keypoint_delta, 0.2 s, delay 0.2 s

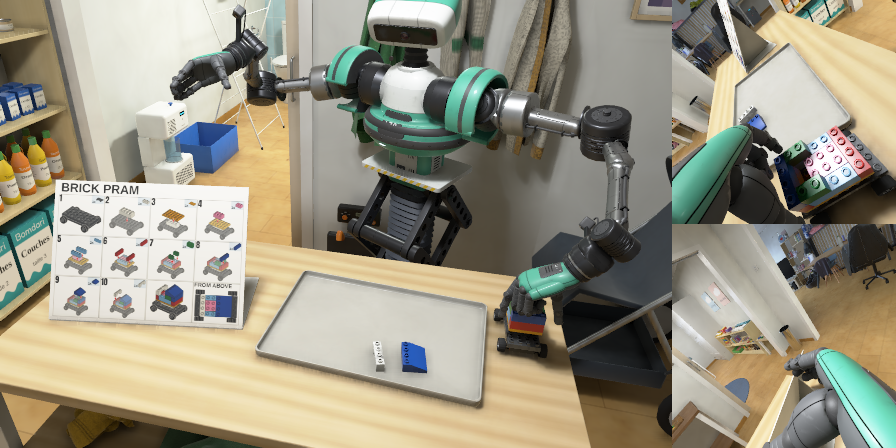R -299 296 1169, 6 34 -94, -100 3 -5, 96, tips 15 -12 123, 21 106 124, 4 106 125, -13 107 122, -28 104 102. L 392 640 801, 1 100 1, 98 -1 -20, 63, tips 15 8 124, 15 -97 125, 7 -43 74, -10 -40 66, -21 -39 59. Camera 732, 1 48 88, 100 -2 0

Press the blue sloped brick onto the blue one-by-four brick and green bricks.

R500500500 L499453500488500504514500497t500489501i500508501m500499499r500500501l500500500
